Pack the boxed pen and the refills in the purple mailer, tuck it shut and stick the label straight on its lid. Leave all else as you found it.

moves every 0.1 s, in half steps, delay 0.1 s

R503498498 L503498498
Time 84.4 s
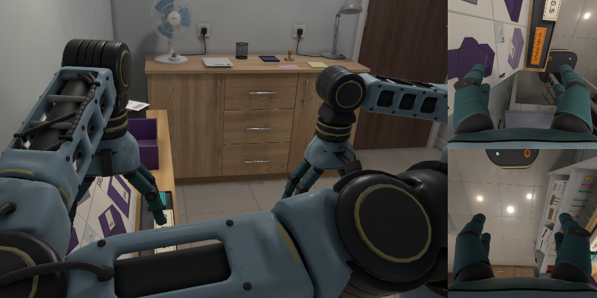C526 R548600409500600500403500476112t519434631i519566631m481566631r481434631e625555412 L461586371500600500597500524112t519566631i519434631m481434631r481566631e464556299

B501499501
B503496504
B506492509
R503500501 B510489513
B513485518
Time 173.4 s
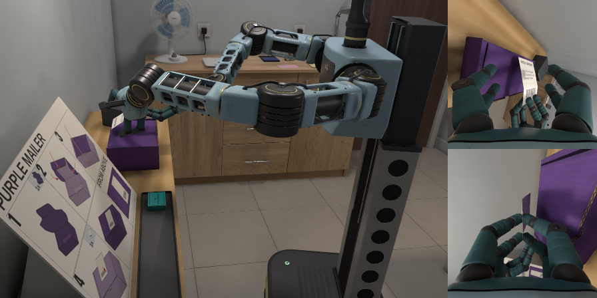C526 R444599521405526482525597506000t519495630i519506630m481506630r481495631e525558597 L433596500454562564463421549080t519548631i519452631m481452631r481548631e528563433

R504546503501500486500 L481500547
R509544504507500467500 L470502574
R510536506508500452500 L463502589
R508522502508500457500 L464510591
R509510500 L469518579
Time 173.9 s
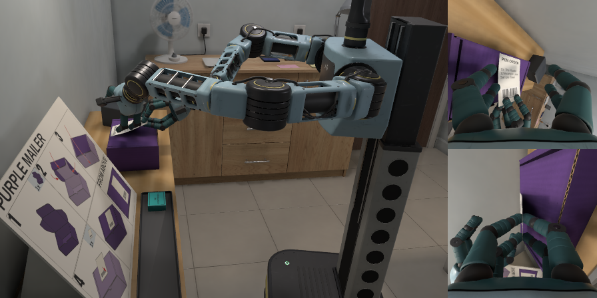C526 R444607521412545483544589509000t519495630i519506630m481506630r481495631e525558596 L427597513454562564463421550080t519548631i519452631m481452631r481548631e521564444

L478530556
L488538532
L497544515
Rt500507497i500488494m500488494r500513493 L501542506
Rt500502499i500496498m500496498r500505498 L504530503
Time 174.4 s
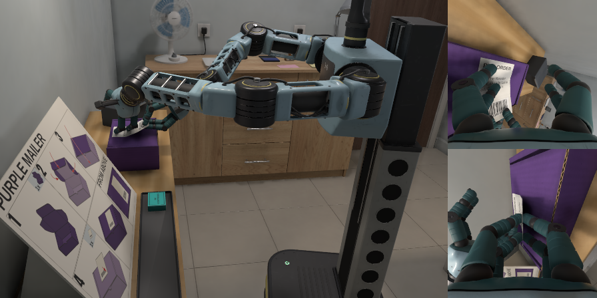C526 R445608521415550484549587510000t519495630i519506630m481506630r481495631e525557595 L424603519454561564463421549079t519548631i519453631m481456631r481548631e519567451

R501500502t500499500i500501500m500501500r500499500 L504522503m500496500
Rt500497500i500503500m500503500r500497500 L502518503m500492500
Rt500495500i500504500m500505500r500495500 Li500493500m500490500
Rt500487500i500512500m500512500r500486500 Li500491500m500488500
Rt500489500m500512499r500488500 Li500489500m500487499
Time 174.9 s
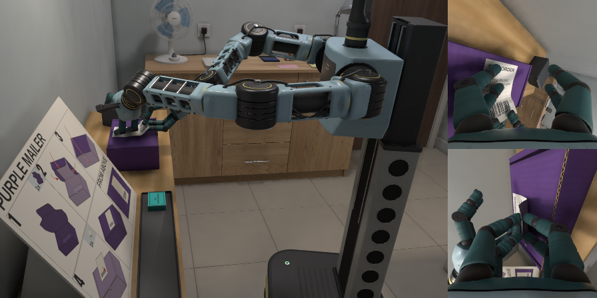C526 R445608521415550484549587510007t519488630i519512631m481513631r481490631e525557595 L424605519453562563463421550073t519548631i519459631m481459631r481548631e518568451

Ri500508500m500511499 Li500487500m500486499
Rt500498501m500508499 Li500486499m500484498
R504500503r500499500 Li500485499m500483498
R508496502m500503500 Li500484499m500482498
R514492504m500497500 Li500483499m500482498
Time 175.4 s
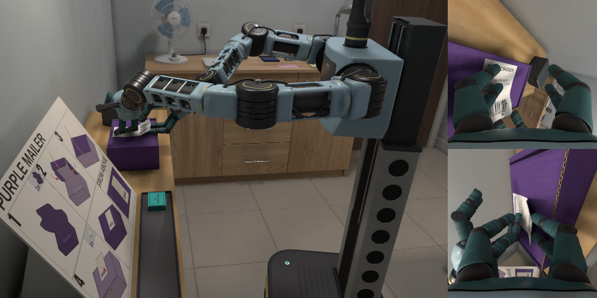C526 R445608521415550484549587510024t519481631i519521632m481525630r481481631e525557595 L424604519453562563463421550074t519548631i519458631m481457631r481548631e518567451

R517488506m500495501 Li500482498m500481497
R522486506i500497499 Li500481498m500480497
R529484507i500495498 Li500481498
R530482508i500494498m500498500 Li500480497m500480497
R524484507i500493497 Li500480497m500481496
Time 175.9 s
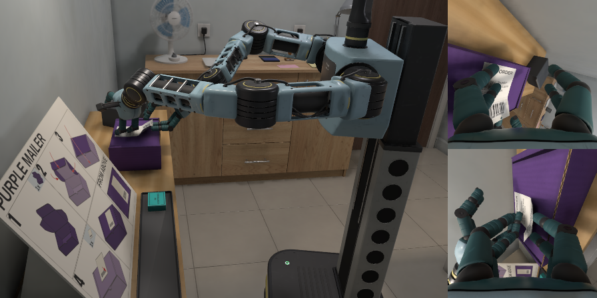C526 R449606522415550483549587510027t519481631i519524633m481520631r481481631e525555597 L424604520454562563463422550077t519548631i519455632m481453631r481548631e518567451

Ri500492497 Li500480496
Ri500491496 Li500480496
Li500480496m500482496
Ri500490496 Li500479496
R505496502i500490496 Lm500482496
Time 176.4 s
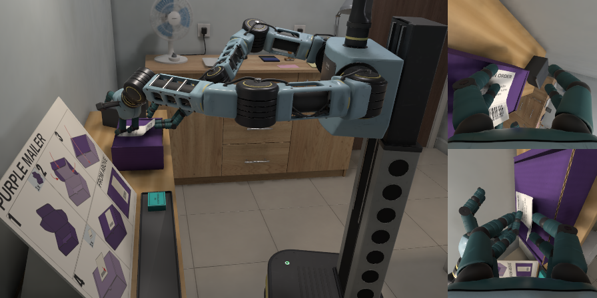C526 R450605522415550483549587510025t519481631i519522632m481520631r481481631e526555599 L424603520454562563463422550078t519548631i519454631m481452631r481548631e518567451

Ri500493497
Ri500501501 Li500478496
Ri500504502 Li500478495m500482497
hold
hold
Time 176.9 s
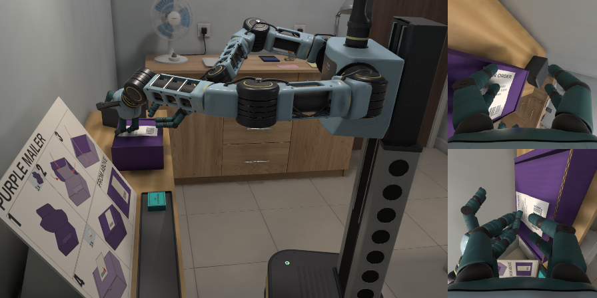C526 R451604522415550484549587510021t519481631i519518631m481519631r481481631e526554599 L424603520453562563463421550078t519548631i519453631m481452631r481548631e518567452

Li500477495m500482497
R500502504
R519508526500502500500
R536516553500504500500
R541528573500506500500 Li500477494
R532538581500506500500e514502566 L501522502i500476494
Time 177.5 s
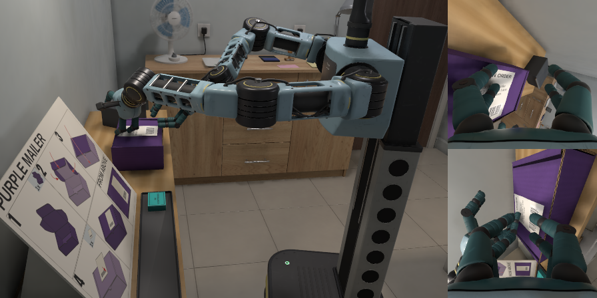C526 R455606528414550485549587509021t519481631i519519631m481519631r481481631e527554605 L424603520454562564463421550078t519548631i519453631m481452631r481548631e518567452

R510548570 L516518507501504502500
R491552553 L533516514501508502500
R486540533 L555516513i500476494
L577516510501506497500
R499508507 L591518502
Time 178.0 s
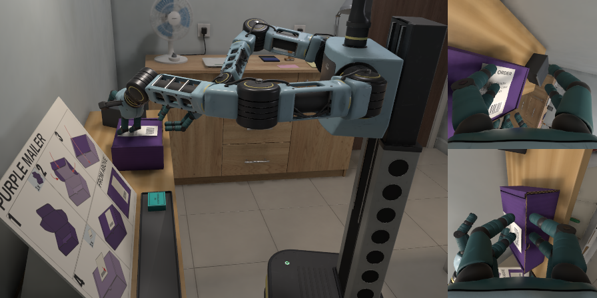C526 R455614538414550486549587508021t519481631i519519631m481519631r481481631e528557611 L430603521454561565467421551081t519548631i519451631m481453631r481548631e521566446

L593514498
L574496497
L546472500i500480495e520478470
L508458509e498478505
L476450523i500488497m500493498e484484532
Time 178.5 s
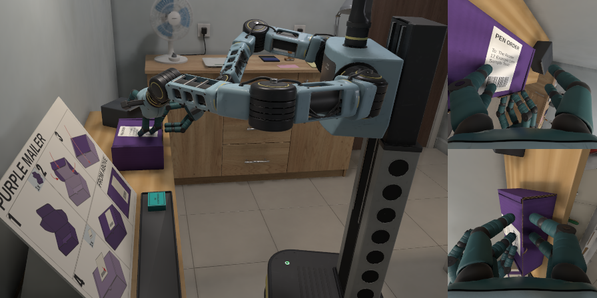C526 R455615539414550487549587508021t519481631i519519631m481519631r481481631e528557611 L442601521455562565466421552093t519548631i519439629m481440630r481548631e526562437

L445460540i500508502m500509502e462494572
L423476555i500517504m500515503
L421502556i500518504m500515502
L431522548i500513502
L455546530i500507501
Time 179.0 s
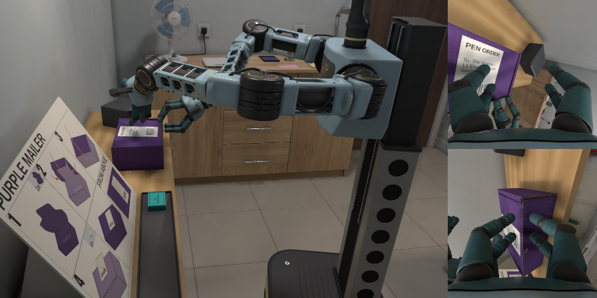C526 R455615539414550487549587508021t519481631i519519631m481519631r481481631e528557611 L430596529457562566465422552085t519548631i519447630m481449631r481548631e518563453

L481558515
R503498501 L523550503
L558532497
L585516496
L595508497i500495500
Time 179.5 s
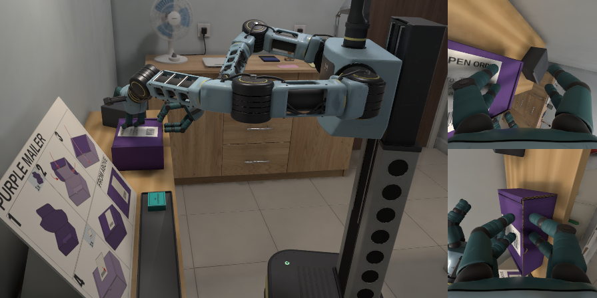C526 R455615539414550487549587508021t519481631i519519631m481519631r481481631e528557612 L431604531456561565466421551075t519548631i519457631m481456631r481548631e519565451

L577486498i500493500m500495500
L553462496i500492500
L533444489i500492499m500495500
L525440479i500498500m500499500
L519456480i500501500
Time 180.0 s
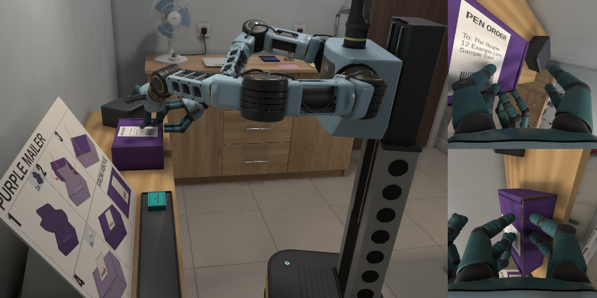C526 R455615539414550487549587508021t519481631i519519631m481519631r481481631e528557612 L441599530456562565466421551082t519548631i519450631m481451631r481548631e523559442

L513474486m500501500
Li500502500
hold
hold
hold
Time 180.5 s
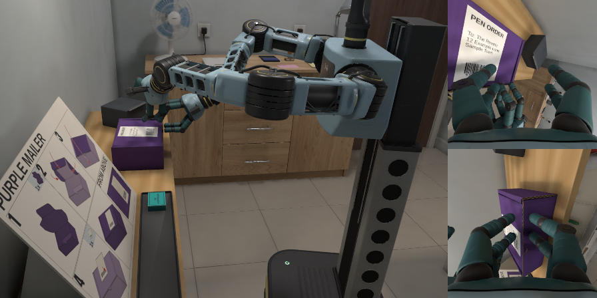C526 R455615539414550487549587508021t519481631i519519631m481519631r481481631e528557612 L443595528456562565466421551080t519548631i519452631m481452631r481548631e524558440

hold
R527482512 L526488465
R552466528t500494500i500506500m500505500r500495500 L550478429
R569450553500502504500t500486500i500514500m500514500r500486500 L570468396e573492404
R572442575498502508500m500513500 L582466385e586500399
R564440595498502513500 L583466382e592502407
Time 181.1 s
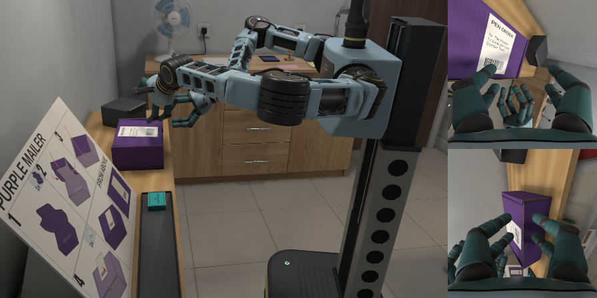C526 R463608545413548487548588508042t519470632i519528631m481529631r481472631e532553620 L451591514455561565466421551080t519548631i519452631m481452631r481548631e533557427

R556444599496500514500 L579470387
R540460576499500510500i500502500 L558476419
R524478546
L515494482
hold
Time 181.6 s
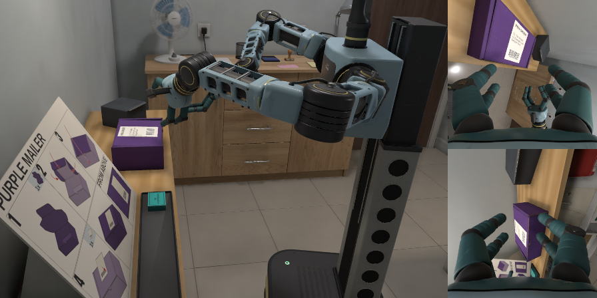C526 R471601558411543486542590507049t519467631i519533631m481533631r481467631e541550634 L462587500456561565466421551080t519548631i519452631m481452631r481548631e546559416

hold
hold
hold
hold
hold
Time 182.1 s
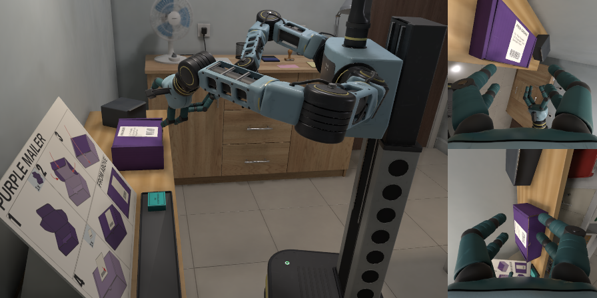C526 R471601558411543486542590507049t519467631i519533631m481533631r481467631e542550634 L462587499456562565466421551080t519548631i519452631m481452631r481548631e546559416

hold
hold
R503498501
hold
hold
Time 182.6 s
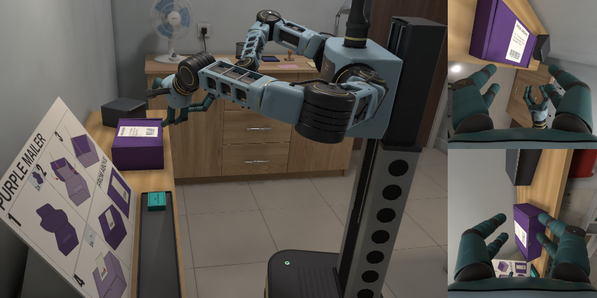C526 R471601558411543486542590507049t519467631i519533631m481533631r481467631e542550634 L462587499456562565466421551080t519548631i519452631m481452631r481548631e546559416

hold
hold
hold
hold
hold
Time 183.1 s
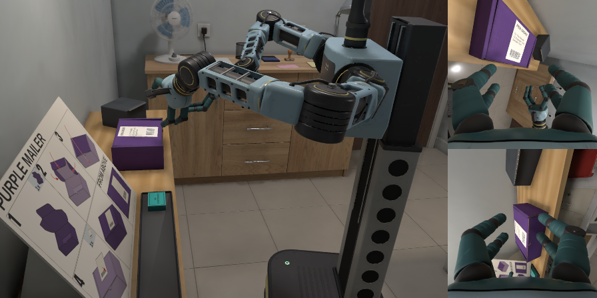C526 R471601558411543486542590507049t519467631i519533631m481533631r481467631e542550634 L462587499456562565466421551080t519548631i519452631m481452631r481548631e546559416

done
